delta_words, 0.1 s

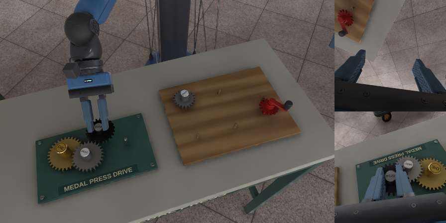R -171 531 293, 11 65 -75, -99 0 -15, 23. L 431 421 472, 4 99 -14, 83 5 56, 94. Camera 637, -1 85 53, 100 1 0

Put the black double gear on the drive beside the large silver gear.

R down 9 away 1 tipleft 1 close 23 L right 0
